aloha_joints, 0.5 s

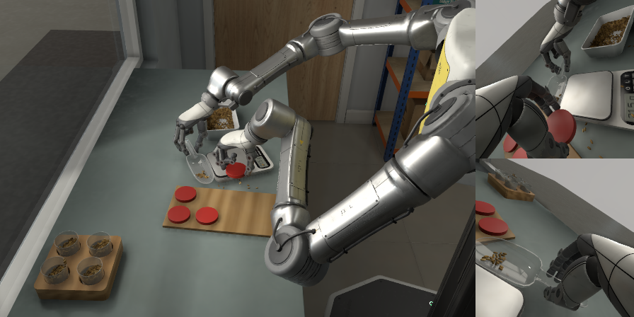R joints 64 37 -80 78 71 -26 17, 754 -47 32, 0 20 -98, 72 68 14, 15, tips 16 35 134, 26 66 135, 7 66 135, -11 47 60. L joints 34 23 -54 117 9 -95 62, 571 37 79, 1 0 -100, -99 11 -1, 55, tips 13 -14 134, 26 -85 136, 7 -85 136, -11 -44 67. Torso joints 726. Base. Camera 210 951 863, 29 -74 -61, -93 -36 0
[0.601, 0.406, -0.938, 2.050, 0.163, -1.659, 1.076, 0.53, 0.013, -0.014, 0.134, 0.026, -0.085, 0.136, 0.007, -0.085, 0.136, -0.011, -0.044, 0.067, 1.121, 0.637, -1.396, 1.359, 1.240, -0.454, 0.303, 0.14, 0.016, 0.035, 0.134, 0.026, 0.066, 0.135, 0.007, 0.066, 0.135, -0.011, 0.047, 0.060, 0.726, 0.000, 0.000, 0.000]

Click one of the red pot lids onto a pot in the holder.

[0.594, 0.396, -0.937, 2.061, 0.162, -1.693, 1.091, 0.39, 0.012, -0.017, 0.134, 0.026, -0.083, 0.136, 0.007, -0.084, 0.135, -0.011, -0.044, 0.068, 1.122, 0.638, -1.396, 1.359, 1.241, -0.454, 0.301, 0.00, 0.011, 0.058, 0.126, 0.024, 0.054, 0.130, 0.006, 0.057, 0.131, -0.011, 0.046, 0.061, 0.726, 0.000, 0.000, 0.000]
